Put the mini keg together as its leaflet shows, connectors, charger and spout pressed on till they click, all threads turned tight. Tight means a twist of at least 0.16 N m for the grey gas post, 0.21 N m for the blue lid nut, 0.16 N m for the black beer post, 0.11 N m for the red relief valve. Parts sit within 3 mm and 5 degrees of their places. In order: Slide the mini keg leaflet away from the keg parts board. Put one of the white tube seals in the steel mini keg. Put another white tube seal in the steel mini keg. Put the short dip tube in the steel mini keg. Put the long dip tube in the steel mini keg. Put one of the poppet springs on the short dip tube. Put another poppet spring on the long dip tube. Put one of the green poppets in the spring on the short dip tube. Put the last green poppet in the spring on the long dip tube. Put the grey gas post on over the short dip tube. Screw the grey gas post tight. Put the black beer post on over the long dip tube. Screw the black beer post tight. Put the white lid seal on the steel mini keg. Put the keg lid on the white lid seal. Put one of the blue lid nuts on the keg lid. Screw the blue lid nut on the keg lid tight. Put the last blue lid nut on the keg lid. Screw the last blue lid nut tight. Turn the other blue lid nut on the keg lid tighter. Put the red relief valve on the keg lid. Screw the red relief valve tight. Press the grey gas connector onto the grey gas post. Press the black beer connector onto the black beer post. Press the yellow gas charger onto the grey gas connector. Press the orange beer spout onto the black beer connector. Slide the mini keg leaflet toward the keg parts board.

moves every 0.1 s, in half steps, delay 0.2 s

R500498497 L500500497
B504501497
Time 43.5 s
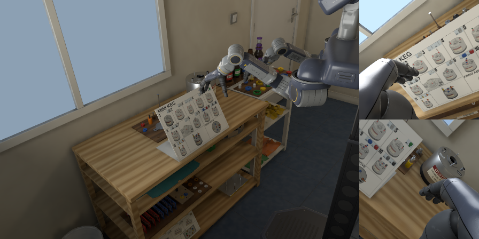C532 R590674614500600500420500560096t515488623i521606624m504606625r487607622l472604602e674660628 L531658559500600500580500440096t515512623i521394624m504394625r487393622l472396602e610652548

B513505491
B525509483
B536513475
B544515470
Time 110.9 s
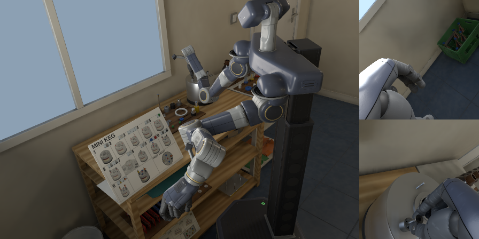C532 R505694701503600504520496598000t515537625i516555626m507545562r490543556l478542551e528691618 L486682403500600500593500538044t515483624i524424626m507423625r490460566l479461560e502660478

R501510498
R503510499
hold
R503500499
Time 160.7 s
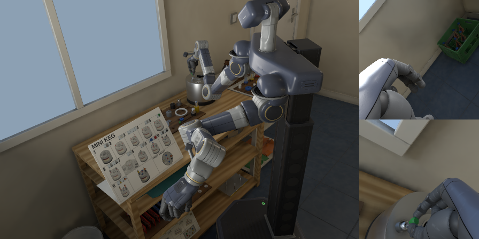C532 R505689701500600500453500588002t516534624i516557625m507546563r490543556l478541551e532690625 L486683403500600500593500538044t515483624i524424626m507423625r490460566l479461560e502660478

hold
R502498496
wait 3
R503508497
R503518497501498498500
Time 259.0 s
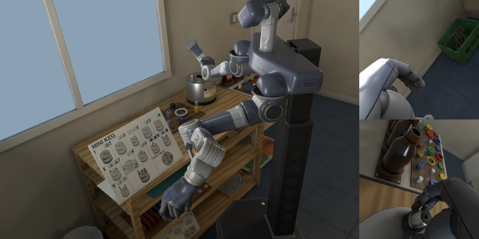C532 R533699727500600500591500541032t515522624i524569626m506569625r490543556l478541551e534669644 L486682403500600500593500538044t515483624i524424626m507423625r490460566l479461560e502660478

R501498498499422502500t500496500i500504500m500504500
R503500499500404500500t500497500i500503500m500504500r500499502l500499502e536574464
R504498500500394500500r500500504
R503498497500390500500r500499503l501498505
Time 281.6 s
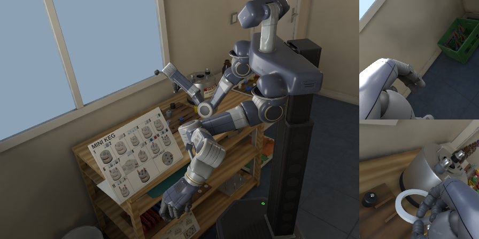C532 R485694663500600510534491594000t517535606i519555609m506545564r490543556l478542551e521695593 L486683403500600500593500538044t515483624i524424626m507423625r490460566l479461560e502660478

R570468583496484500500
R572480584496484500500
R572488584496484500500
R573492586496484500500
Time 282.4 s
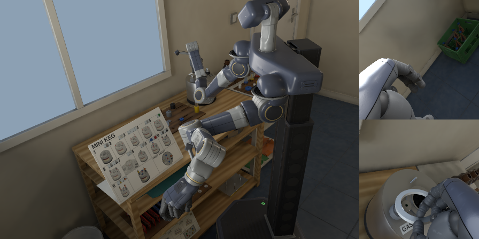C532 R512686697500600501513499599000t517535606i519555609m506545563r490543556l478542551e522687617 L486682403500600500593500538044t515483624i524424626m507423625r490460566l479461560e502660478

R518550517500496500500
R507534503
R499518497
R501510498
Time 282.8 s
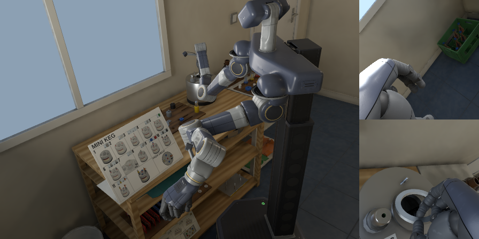C532 R519695705500600500507500600000t517536606i519554609m506545563r490543556l478542551e526690618 L486682403500600500593500538044t515483624i524424626m507423625r490460566l479461560e502660478

hold
hold
hold
hold
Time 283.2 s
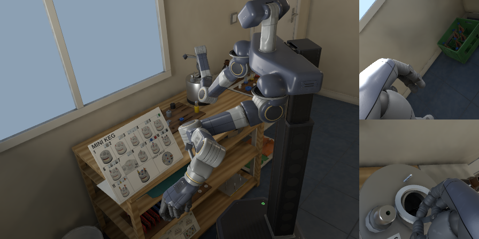C532 R519697705500600500507500600000t517536607i519554609m506545563r490543556l478542551e526691617 L486682403500600500593500537044t515483624i524424626m507423625r490460566l479461560e502660478

hold
R502498496
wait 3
R505496498499496506500
R509496500499490511500
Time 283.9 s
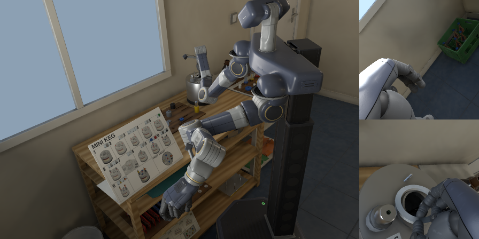C532 R519697705500600500507500600000t517536607i519554609m506545563r490543556l478542551e526691617 L486683403500600500593500538044t515483624i524424626m507423625r490460566l479461560e502660478

R513496501500486515500
R513496501498484519500
R514498502498482523500
R514500504497478525500
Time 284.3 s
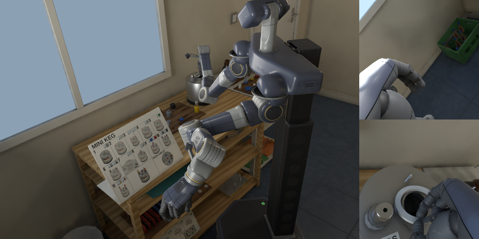C532 R520697705490599499498501600000t517536607i519554609m506545563r490543556l478542551e527691618 L486682403500600500593500538044t515483624i524424626m507423625r490460566l479461560e502660478

R515502505498478523500
R514502504501480522500
R512502503500484520500
R510502502499486517500
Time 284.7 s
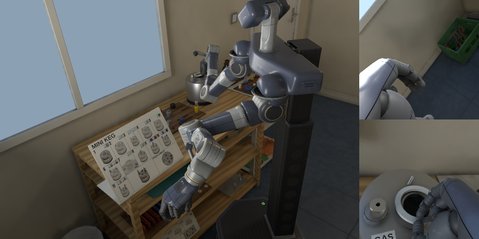C532 R522697706475597495483501599000t517536607i519554609m506545563r490543556l478542551e530690622 L486682403500600500593500538044t515483624i524424626m507423625r490460566l479461560e502660478

R506500501499492511500
hold
hold
R503504499500500504500
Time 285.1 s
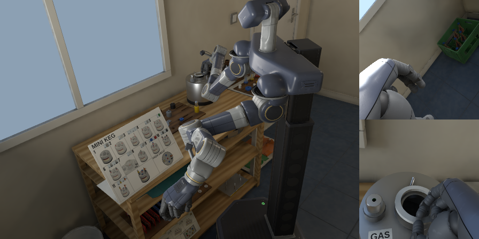C532 R523697707466594492475499597000t517536607i519554609m506545563r490543556l478542551e531690623 L486682403500600500593500538044t515483624i524424626m507423625r490460566l479461560e502660478

R504510500501502507500
R506514501
R504514500501500503500
R502510496
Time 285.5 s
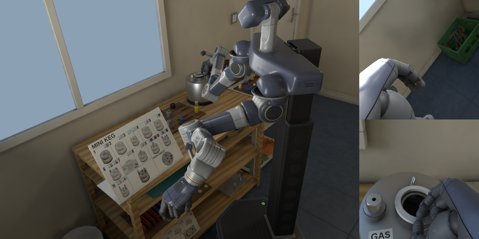C532 R523700707463592493476498597000t517536607i519554609m506545563r490543556l478542551e532691622 L486682403500600500593500538044t515483624i524424626m507423625r490460566l479461560e502660478

R502508496
R503508497
R503508497
hold
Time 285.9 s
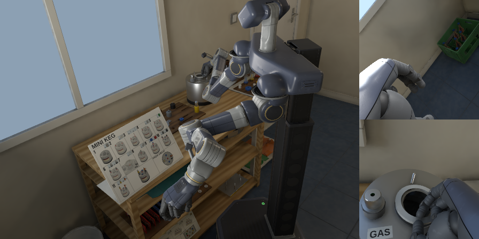C532 R523702707462592493476498597000t517535607i519554609m506545563r490543556l478542551e532692621 L486682403500600500593500538044t515483624i524424626m507423625r490460566l479461560e502660478

hold
Rt502507496
hold
Rt502506497i501495497
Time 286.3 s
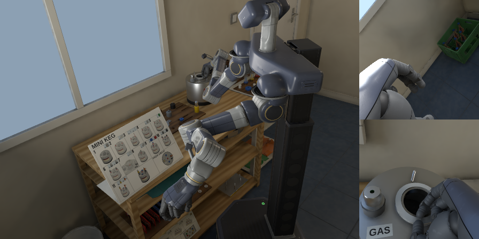C532 R523703707462592493476498597000t517535607i519554609m506545563r490543556l478542551e532693621 L486682403500600500593500538044t515483624i524424626m507423625r490460566l479461560e502660478

Rt500502499i500498499
Rt500499500i500501500
Rt500498500i500502500
Rt500496500i500504500
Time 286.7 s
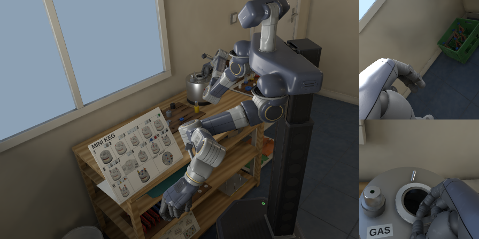C532 R523703706462592493476498597000t517535607i519554609m506545563r490543556l478542551e532693621 L486682403500600500593500538044t515483624i524424626m507423625r490460566l479461560e502660478

Rt500495500i499508500m500499504r500498502l500499501
Rt500497500m500498507r500499504l500500503
Rt500499500i499504499m500498508r500499504l500499503
Rm500500506r500497504l501498506
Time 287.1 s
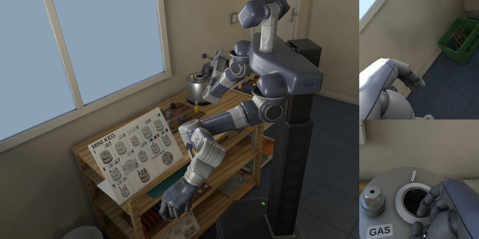C532 R523703706462592493476498597007t517531606i518562608m506544566r490541558l478541552e532693621 L486682403500600500593500538044t515483624i524424626m507423625r490460566l479461560e502660478

Rm500501504r500499505
R503496499m500500502r500500505l500500503
R503484499m500500502l500500502
R503470499r500500502
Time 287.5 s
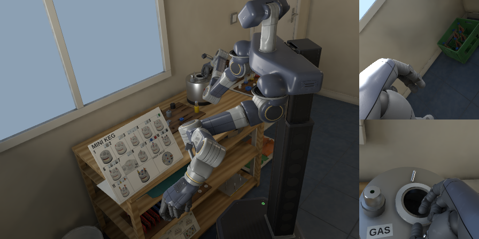C532 R523703706462592493476498597007t517531606i518563608m506543572r490540564l479539558e532693621 L486682403500600500593500538044t515483624i524424626m507423625r490460566l479461560e502660478

R503454499
R503446499e484472521
R501454498
R501470498
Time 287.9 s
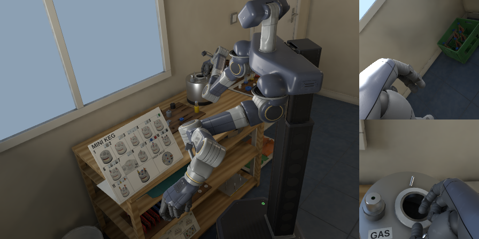C532 R523694707462592493476498597007t517531606i518563608m506543574r490540566l478539559e530688625 L486682403500600500593500538044t515483624i524424626m507423625r490460566l479461560e502660478

R503484499
hold
R503498499
hold
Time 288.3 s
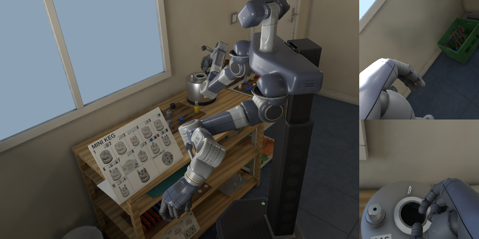C532 R523690707462592493476498597007t517531606i518563608m506543574r490540566l478539559e529686626 L486682403500600500593500538044t515483624i524424626m507423625r490460566l479461560e502660478

hold
Rt501497504i499504506m499500504
Rt501486514i500517515m499504521
Rt501470518i502531517m498526543
Rt499466512i507536509m498549544
Rt498473503i505522502m501557527
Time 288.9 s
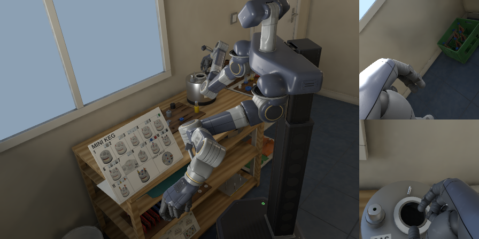C532 R523690707462592493476498597048t518509624i518589626m504556609r490540566l478539559e529686626 L486682403500600500593500538044t515483624i524424626m507423625r490460566l479461560e502660478

Rt497486499i504510498m502536508
Rt498493498m502518500
hold
hold
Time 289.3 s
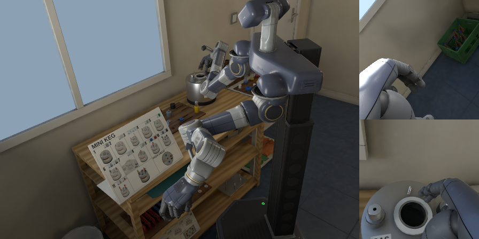C532 R523690706462592493476498597096t516490624i523605625m506603625r490540566l478539559e529686626 L486682403500600500593500538044t515483624i524424626m507423625r490460566l479461560e502660478

hold
Rm500501500
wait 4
R500476496500498500500t500504501i500497501m500498500
R493454490501496498500t500516502i500487501m500489500
R471456467503486497500t500518501i500485501m500487500
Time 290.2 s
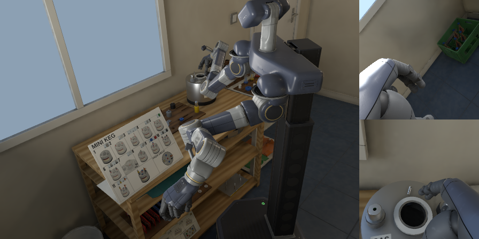C532 R523688706462592492475498597096t515489623i523605624m506606625r490540566l478539559e529686627 L486682403500600500593500538044t515483624i524424626m507423625r490460566l479461560e502660478

R450472442507474494500t500514501i500488500m500487500
R436500429508468493500t500512500i500489500m500488500
R431524424508466493500t500514500i500489500m500488500
R430536422508466493500t500514500i500489500m500488500
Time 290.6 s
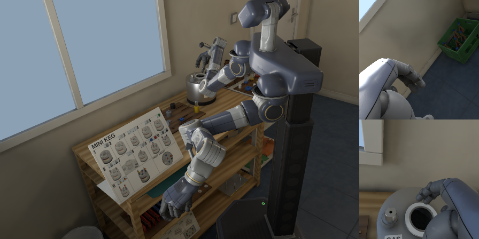C532 R515682698466594491463495593070t515506624i523589626m506592625r490540566l478539559e526686623 L486682403500600500593500538044t515483624i524424626m507423625r490460566l479461560e502660478

R430536422508466493500t500511500i500489500m500488500
R431536424508466493500t500502500i500493500m500488500
R431536424508464493500t500502500i500494500m500495500
R429538424508464493500t500502500i500496500m500496500
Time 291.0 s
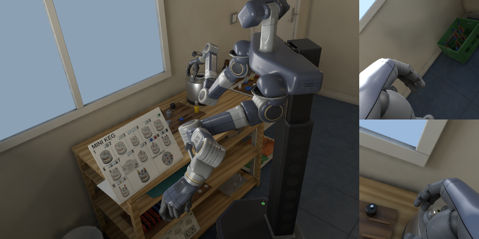C532 R500690681475596490440493580039t515521625i523575626m506576625r490540566l478539559e527695609 L486683403500600500593500538044t515483624i524424626m507423625r490460566l479461560e502660478

R430538422508466493500t500504499i500497499m500499499r500500499
R430536422508466493500t500502500i500499500m500498500r500501500
R431536424508466493500t500503500i500498500r500500499
R431538424508466493500t499500500i501500500r500500501
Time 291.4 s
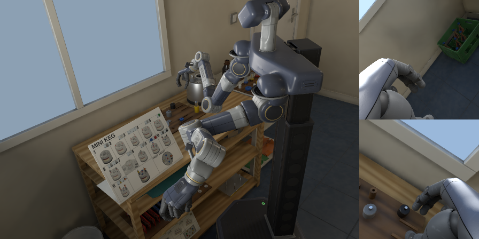C532 R483699661485598491419493558031t515524624i523570625m506571625r490540566l478539559e531701599 L486683403500600500593500538044t515483624i524424626m507423625r490460566l479461560e502660478

R430536422508466493500
R430536422510466493500t500499500i500501500
R432538423510466493500
R435548426508468493500
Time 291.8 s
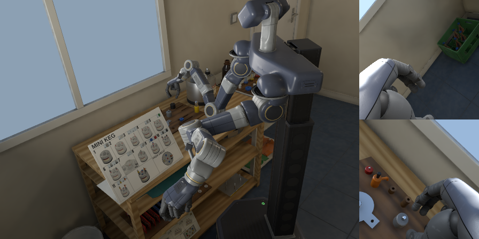C532 R467708644493600495406495534031t515524624i524569625m506570625r490540566l478539559e534703593 L486683403500600500593500538044t515483624i524424626m507423625r490460566l479461560e502660478

R441558436507470494500
R456572451504478495500
R471578467503486497500
R488564483503492499500
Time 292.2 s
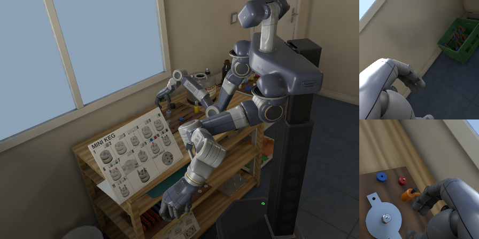C532 R456719632499600499401499514031t515524624i524570625m506570625r490540567l478539559e536704589 L486683403500600500593500538044t515483624i524424626m507423625r490460566l479461560e502660478

R498542495
R502524501
R502512501
hold
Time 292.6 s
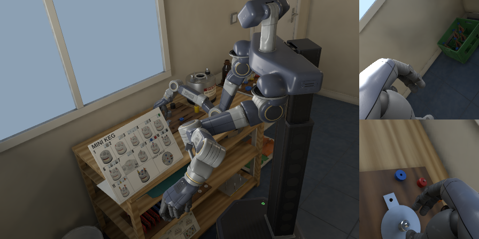C532 R453731628501600500400500509031t515524624i524570625m506570625r490540567l478539559e539706588 L486683403500600500593500537044t515483624i524424626m507423625r490460566l479461560e502660478

hold
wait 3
R504500502
hold
R501498503
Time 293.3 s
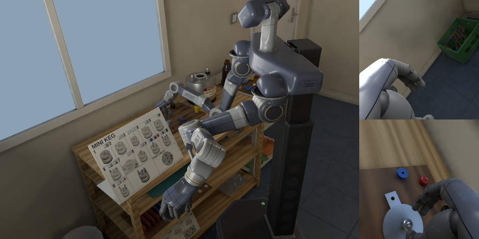C532 R453732628500600500400500509031t515524624i524570625m506570625r490540567l478539559e540706588 L486683403500600500593500538044t515483624i524424626m507423625r490460566l479461560e502660478

hold
hold
R503514499
R504530500
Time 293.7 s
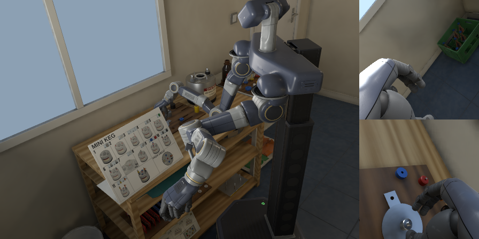C532 R453732629500600500400500509031t515524624i524570625m506570625r490540567l478539559e539706588 L486683403500600500593500538044t515483624i524424626m507423625r490460566l479461560e502660478

R504532502
R502524501
R502514501
R503508499
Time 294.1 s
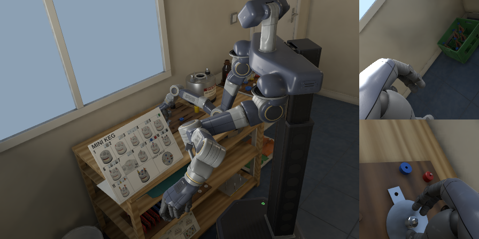C532 R453739629500600500400500509031t515524624i524570625m506570625r490540567l478539559e541707588 L486683403500600500593500538044t515483624i524424626m507423625r490460566l479461560e502660478

hold
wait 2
Rt500505500i500495500m500495500
hold
Rt500505500i500495500m500495500
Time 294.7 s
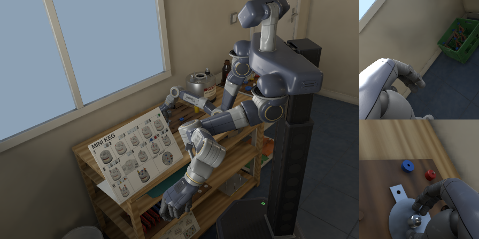C532 R453739629500600500400500509031t515524624i524570625m506570625r490540567l478539559e542707588 L486683403500600500593500538044t515483624i524424626m507423625r490460566l479461560e502660478

Rt500504500i500495500m500495500
Rt500504500i500495500m500495500
Rt500504500i500495500m500495500
Rt500504500i500495500m500495500
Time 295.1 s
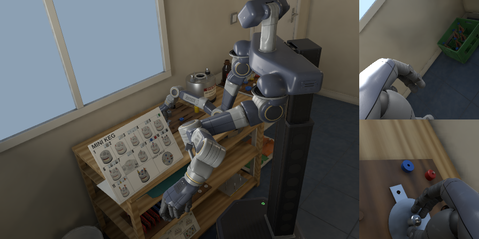C532 R453739629500600500400500509016t515531624i524562626m506562625r490540567l478539559e542707588 L486683403500600500593500538044t515483624i524424626m507423625r490460566l479461560e502660478

R502500501t500504499i500498499m500498499r500500499
Rt501512496i499495498m500495497r500500497l501500498
Rt502519493i498492497m500492496
Rt502519493i498491497m500492496r500500497l501501497
Rt502519493i498490497m500490496r500500497
